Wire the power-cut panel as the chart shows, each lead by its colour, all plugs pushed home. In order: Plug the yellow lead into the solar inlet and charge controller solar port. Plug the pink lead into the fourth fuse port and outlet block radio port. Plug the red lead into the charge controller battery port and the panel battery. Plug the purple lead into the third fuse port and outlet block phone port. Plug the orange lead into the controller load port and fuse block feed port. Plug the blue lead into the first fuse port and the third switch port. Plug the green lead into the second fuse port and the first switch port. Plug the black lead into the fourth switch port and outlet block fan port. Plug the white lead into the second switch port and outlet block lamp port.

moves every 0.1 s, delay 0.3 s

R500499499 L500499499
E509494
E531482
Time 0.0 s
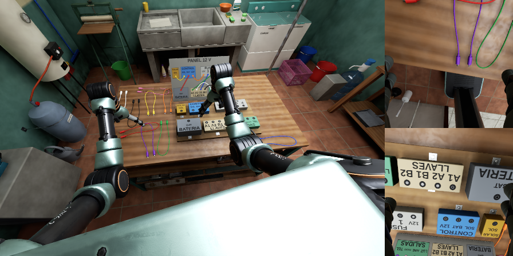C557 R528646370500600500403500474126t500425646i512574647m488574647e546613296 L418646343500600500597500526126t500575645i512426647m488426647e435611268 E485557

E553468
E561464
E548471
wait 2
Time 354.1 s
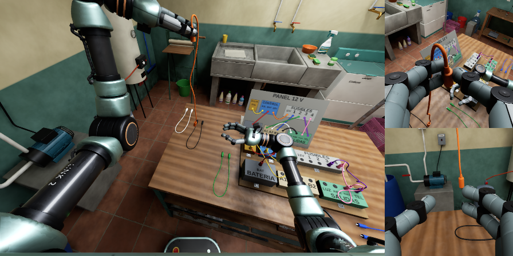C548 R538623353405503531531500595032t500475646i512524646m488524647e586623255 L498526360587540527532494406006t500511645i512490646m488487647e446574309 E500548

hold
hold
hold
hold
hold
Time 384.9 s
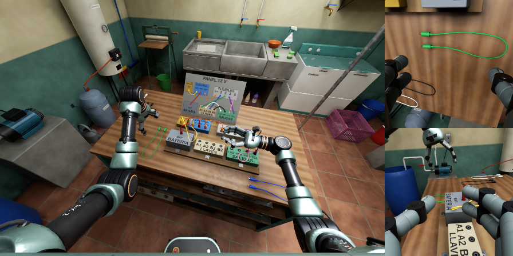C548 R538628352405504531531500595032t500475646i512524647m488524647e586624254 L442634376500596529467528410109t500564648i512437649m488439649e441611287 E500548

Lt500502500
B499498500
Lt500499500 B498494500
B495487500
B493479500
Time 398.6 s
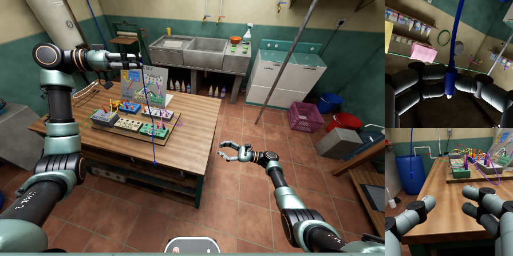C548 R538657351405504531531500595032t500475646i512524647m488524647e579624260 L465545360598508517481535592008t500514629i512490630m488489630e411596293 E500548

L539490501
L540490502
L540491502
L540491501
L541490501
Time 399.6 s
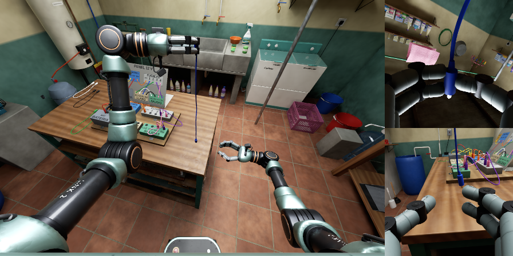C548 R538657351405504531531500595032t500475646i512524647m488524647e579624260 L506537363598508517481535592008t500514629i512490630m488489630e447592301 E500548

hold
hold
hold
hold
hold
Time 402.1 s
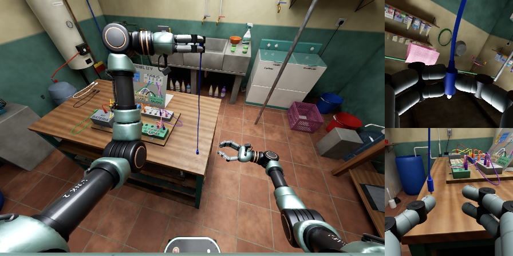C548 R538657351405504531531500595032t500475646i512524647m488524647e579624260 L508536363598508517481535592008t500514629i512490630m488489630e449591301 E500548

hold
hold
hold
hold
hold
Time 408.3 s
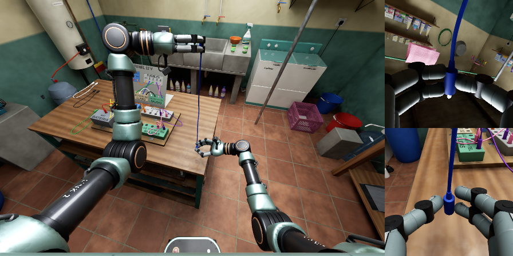C548 R507661356412537530531497595011t500486645i512514646m488513647e558627259 L508536363598508517481535592008t500514629i512490630m488489630e449591301 E500548

Rt500504498i500498499m500496498
Rt500510497i500497498m500493498
Rt500510497
Ri500497498
Ri500496498m500493497
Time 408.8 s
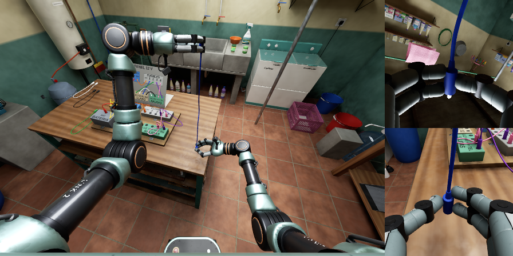C548 R507661356412537530531497595008t500486645i512511646m488511646e558627259 L508536363598508517481535592008t500514629i512490630m488489630e449591301 E500548

Ri500495498
Rm500492497
hold
hold
hold
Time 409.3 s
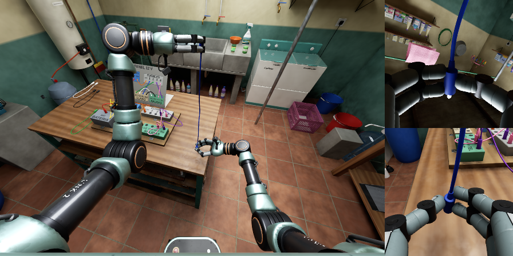C548 R507661356412537530531497595007t500488645i512512646m488511647e558627259 L508536363598508517481535592008t500514629i512490630m488489630e449591301 E500548

Rt500508497i500494498m500492497
R501499499
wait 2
Rt500509496m500491496
hold
R501495500 L497503499499500500500
R505485503499501500500i500493498m500491497 L490515502495498499500
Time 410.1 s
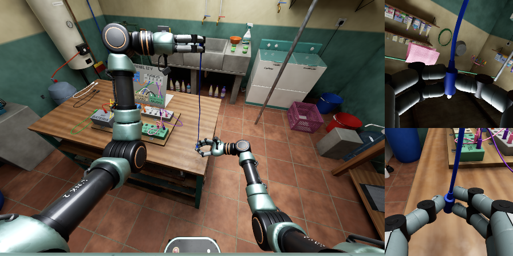C548 R507661356412537530531497595006t500487645i512511646m488511647e558627259 L508536363598508517481535592008t500514629i512490630m488489630e449591301 E500548

R510474507t500510496 L482529506490497498500
R512463509499501501500 L474543508484496497500
R512456509498500502500 L470551509481496496500
R510452508 L469555507478495496500
R508451507498500501500 L471556505476495496500
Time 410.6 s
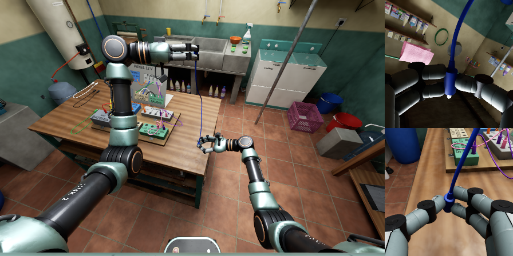C548 R510653358412537530532498595006t500488645i512511646m488510646e559627260 L502545365598509519479544587008t500514629i512490630m488489630e445596299 E500548

R506450505498500501500 L473557503474495495500
R504450503498499501500 L475557501473495495500
R501450502498499500500 L477558500472494495500
R498449501 L479560500470494494500
R495450500499500500500 L481560499468494493500
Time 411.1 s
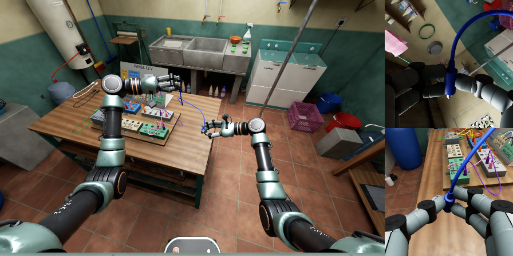C548 R515625362412537529532503595006t500488645i512511646m488510646e565623268 L486578369596511524478582553008t500514629i512490630m488489630e430611285 E500548

R493451499498500500500 L484559498466494492500
R492450498 L488560496465493492500
R490449497499500499500 L492560495465493492500
R488451496499500499500 L496557494465494491500
R487452496499500499500 L500554492465494491500
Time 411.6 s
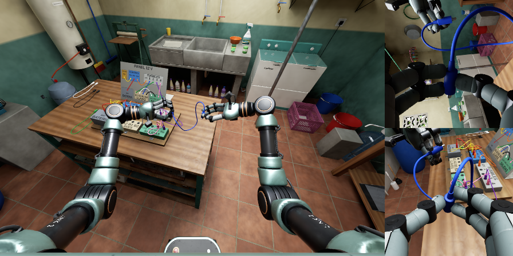C548 R512599363412538528532505595006t500488645i512511646m488510646e564617278 L476611369595514528487599494008t500514629i512490630m488489630e424619274 E500548

R486453495 L504552491465494491500
R484452493500501499500 L509551489465495491500
R483454492 L514549486466496491500
R483455492500501500500 L516546485467496492500
R487467493 L514532488475497494500
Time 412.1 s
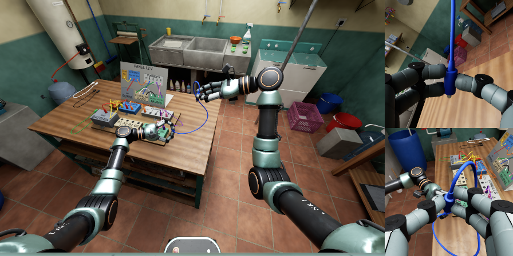C548 R505574361413540528533506594006t500488645i512511646m488510646e556607289 L477641365595516528507575435008t500514629i512490630m488489630e427622270 E500548

R491477495500501500500 L511521491483499496500
R496489497 L506510495492500499500
R500496498 L502502498498500500500
hold
hold
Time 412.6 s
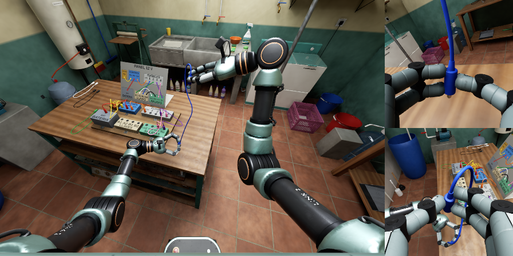C548 R499559359414541529535506594006t500488645i512511646m488510646e548599295 L483657360595517525516542411008t500514629i512490630m488489630e432623270 E500548

hold
hold
Lt500491496i500507498m500507498
Lt500503509i500494510m500494510
Lt500527519i500466520m500466520
Lt500549517i500451517m500451517
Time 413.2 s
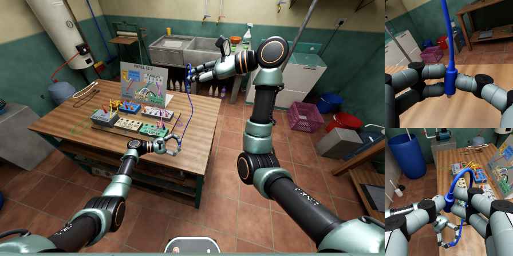C548 R499559359413541529534506594006t500488645i512511646m488510646e548599295 L483657360595517525516542411008t500514629i512490630m488489630e432623269 E500548

Lt500552509i500446508m500446508
Lt500537499i500462498m500462498
Lt500519496m500480496
hold
hold
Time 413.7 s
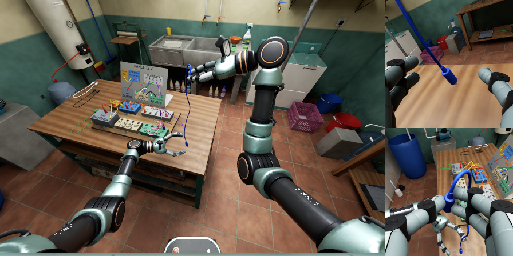C548 R499559359413541529534506594006t500488645i512511647m488510646e548599295 L483657360595517525516542411106t500562649i512439650m488439650e432623269 E500548

L492499495495498497500t500492500i500506499m500506499
L482499491490497494500t500485500i500512500m500512500
L472499487487496491500t500488500m500512500
L466498486485496490500t500492500i500511500m500511500
L464498485483496489500t500495500i500511500m500511500
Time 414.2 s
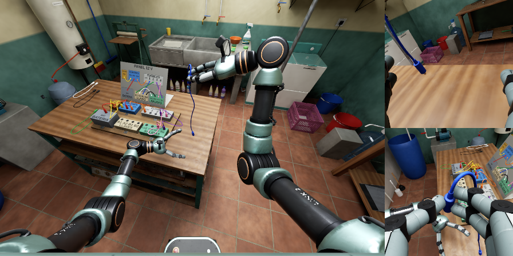C548 R499559359413541529534506594006t500488645i512511647m488510646e548599295 L482657360595517526517539410126t500572646i512428647m488428647e431623269 E500548

L466496485484496489500i500511500m500511500
L473497487488497491500t500495500i500511500m500512500
L481497491492498493500t500494500i500511500m500512500
L492498495496499496500t500493500i500511500m500512500
Lt500492499i500511500m500512500
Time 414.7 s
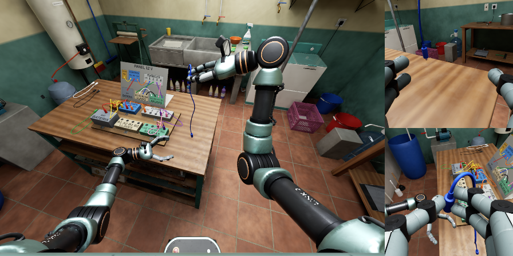C548 R499559359413541529534506594006t500488645i512511647m488510646e548599295 L463656353595506530529506405092t500557646i512447647m488448647e419624261 E500548

L501498499t500492499i500511500m500512500
Lt500492500i500512500m500512500
Lt500491500i500512500m500512500
Lt500491500i500511500m500505500
Lt500489500i500506500m500506500
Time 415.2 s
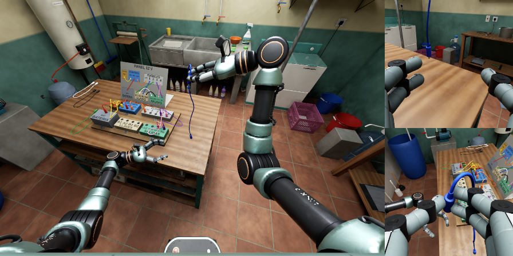C548 R499559359413541529534506594006t500488645i512511647m488510646e548599295 L460656351595503531531500405068t500548646i512461647m488463647e417624260 E500548

Lt500488500i500505500
Lt500488500
Lt500495499i500506499m500506499
L501498499t500497500i500501500m500501500
Lt500498500
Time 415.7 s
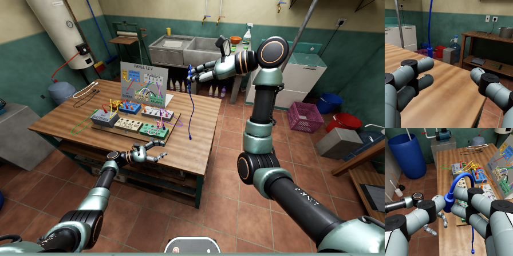C548 R499559359413541529534506594006t500488645i512511647m488510646e548599295 L460656351595503531531500405040t500532646i512475647m488475647e417624260 E500548

Li500498500
Lt500498500
hold
hold
L501499499
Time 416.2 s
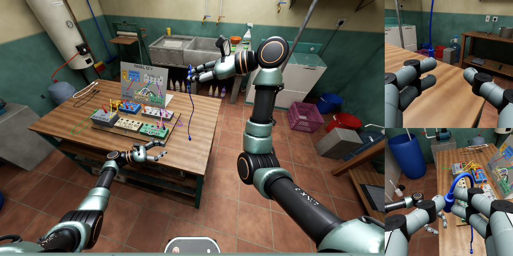C548 R499559359413541529534506594006t500488645i512511647m488510646e548599295 L460656351595503531531500405032t500526646i512477647m488477647e417624260 E500548

hold
hold
hold
hold
hold
